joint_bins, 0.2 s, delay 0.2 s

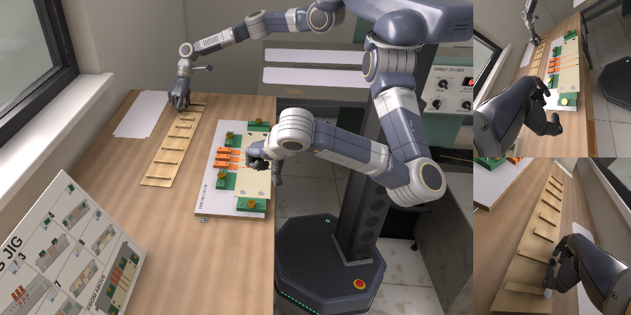R joints 48 72 -101 33 129 -62 -90, 580 -370 829, 0 0 -100, 50 87 -1, 16, tips 17 25 107, 17 69 108, 7 44 74, -10 40 66, -22 39 60. L joints 80 58 -67 99 93 -97 -59, 391 298 996, 0 0 -100, -25 97 0, 25, tips 16 -19 107, 16 -74 108, 6 -44 74, -10 -40 66, -21 -39 59. Torso joints 619. Base. Camera 589 978 1578, -14 -79 -60, -99 17 1

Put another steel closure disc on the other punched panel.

128 128 128 128 128 128 128 20 128 129 128 129 128 128 128 128 128 128 128 128 128 128 128 128 128 128 128 128 128 128 66 128 128 128 128 128 128 128 128 128 128 128 128 128 128 128 128 128 128 128
